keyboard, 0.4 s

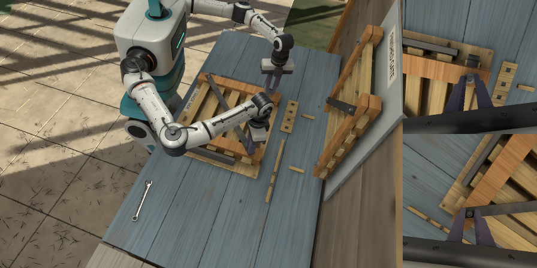R 195 935 607, 0 100 0, -10 0 99, 21. L 320 935 923, 0 100 0, 100 0 0, 21. Base. Camera 1023, 0 81 58, 100 0 0

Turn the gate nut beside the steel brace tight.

R> x21 L> x21
